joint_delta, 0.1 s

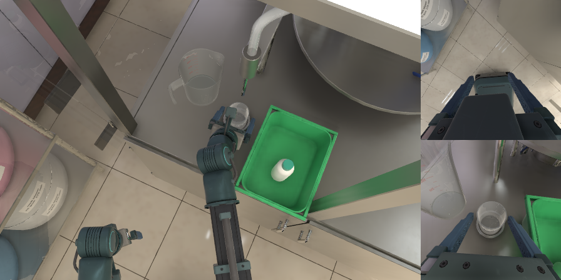R joints 12 101 101 -28 -51 -139, 769 -414 853, 54 -49 -69, -68 -74 -1, 80. L joints -19 68 68 0 -90 19, 559 -2 778, 0 0 -100, 0 -100 0, 80. Torso joints 528. Camera 480 -226 1791, 26 -10 -96, -35 -94 0

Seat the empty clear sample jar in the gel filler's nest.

R485486486461516535500
